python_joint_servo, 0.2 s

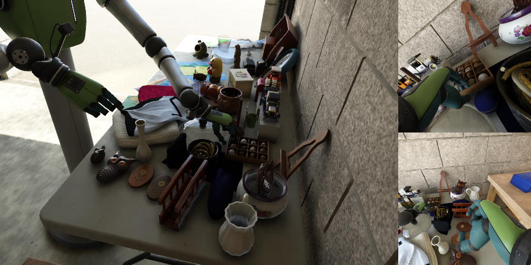R joints 53 58 -55 113 61 -49 68, 560 -159 289, 4 61 -79, 100 -6 0, 29, tips 16 16 107, 16 77 108, 6 43 75, -10 40 66, -21 39 59. L joints 43 16 -54 54 -12 -49 85, 737 204 22, 34 4 -94, -85 -42 -32, 10, tips 15 -34 125, 24 -59 125, 6 -60 125, -10 -42 57, -22 -41 52. Camera 1095 -555 671, -44 68 -59, 82 57 4
right.servo_j([0.920, 1.016, -0.966, 1.979, 1.059, -0.862, 1.194])
right.gripper.move(0.029)
right.move_thumb(0.016, 0.016, 0.107)
right.move_index(0.016, 0.077, 0.108)
right.move_middle(0.006, 0.043, 0.075)
right.move_ring(-0.010, 0.040, 0.066)
right.move_little(-0.021, 0.039, 0.059)
left.servo_j([0.749, 0.283, -0.948, 0.943, -0.217, -0.849, 1.478])
left.gripper.move(0.010)
left.move_thumb(0.015, -0.034, 0.125)
left.move_index(0.024, -0.059, 0.125)
left.move_middle(0.006, -0.060, 0.125)
left.move_ring(-0.010, -0.042, 0.057)
left.move_little(-0.022, -0.041, 0.052)

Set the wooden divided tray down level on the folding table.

left.servo_j([0.749, 0.283, -0.948, 0.942, -0.217, -0.849, 1.478])
left.gripper.move(0.016)
left.move_thumb(0.015, -0.032, 0.125)
left.move_index(0.023, -0.065, 0.125)
left.move_middle(0.006, -0.062, 0.125)
left.move_ring(-0.010, -0.041, 0.063)
left.move_little(-0.022, -0.040, 0.057)
